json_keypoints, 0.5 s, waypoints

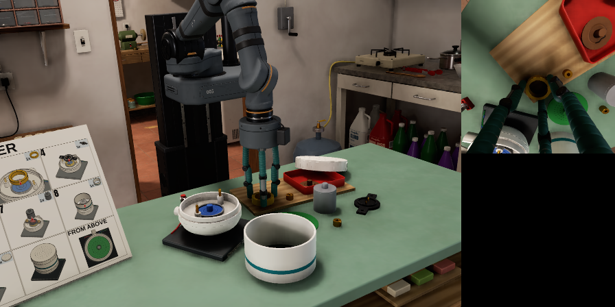R 531 -72 33, 0 0 -100, -3 100 0, 54. Camera 1381 -588 499, -84 43 -33, 47 88 -6
{"arm": {"points": [531.1, -72.5, 152.9, 532.5, -109.7, 32.9, 530.4, -35.3, 32.9]}}

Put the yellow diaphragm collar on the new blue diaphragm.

{"arm": {"points": [553.3, -135.9, 244.2, 554.3, -168.4, 124.2, 552.4, -103.4, 124.2]}}
